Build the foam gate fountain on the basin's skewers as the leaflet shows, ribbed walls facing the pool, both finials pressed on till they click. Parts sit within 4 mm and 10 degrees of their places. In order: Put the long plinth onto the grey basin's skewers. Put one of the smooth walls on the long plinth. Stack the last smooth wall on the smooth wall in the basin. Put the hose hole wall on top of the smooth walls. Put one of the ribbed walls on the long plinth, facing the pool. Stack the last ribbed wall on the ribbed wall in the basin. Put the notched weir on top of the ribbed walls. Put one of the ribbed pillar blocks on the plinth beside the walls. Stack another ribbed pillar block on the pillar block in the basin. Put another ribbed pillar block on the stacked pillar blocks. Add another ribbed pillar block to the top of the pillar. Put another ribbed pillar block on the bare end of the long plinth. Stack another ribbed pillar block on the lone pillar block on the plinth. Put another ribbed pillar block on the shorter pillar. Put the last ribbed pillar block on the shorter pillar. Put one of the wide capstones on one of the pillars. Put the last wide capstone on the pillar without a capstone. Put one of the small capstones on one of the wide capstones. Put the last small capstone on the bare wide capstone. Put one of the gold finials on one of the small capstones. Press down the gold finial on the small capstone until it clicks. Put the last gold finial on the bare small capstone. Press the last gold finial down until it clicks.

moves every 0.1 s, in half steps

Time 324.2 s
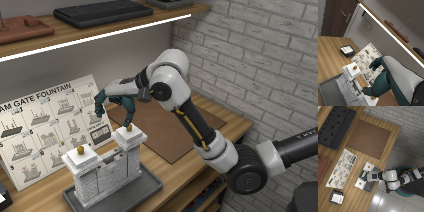C534 R476603387480598506407479531060t515509625i523584626m506585625r490540566l479540559e559617358

R530488499
hold
hold
R501496497
hold
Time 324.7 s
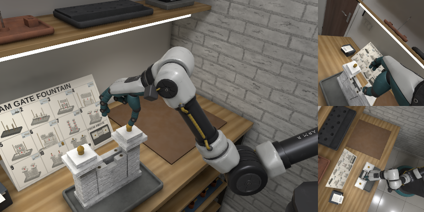C534 R478603387481598506407480531060t515509625i523584626m506585625r490540566l479540559e560618358

hold
hold
hold
hold
hold
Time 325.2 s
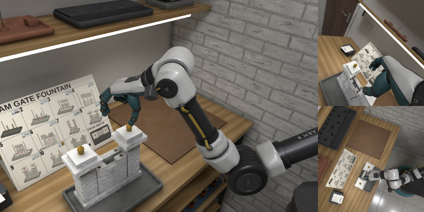C534 R478603387481598506407480531060t515509625i523584626m506585625r490540566l479540559e560618358

done
